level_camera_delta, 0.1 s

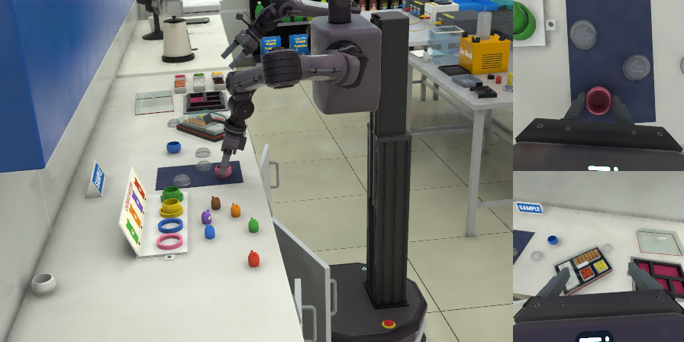R -136 555 2409, -74 66 -14, -28 -11 95, 110. L -147 770 1877, -33 95 1, 4 0 100, 48. Base. Camera 1664, -2 39 92, 100 6 0

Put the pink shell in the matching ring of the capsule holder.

R500500500 L500496499500500500495 B500500500
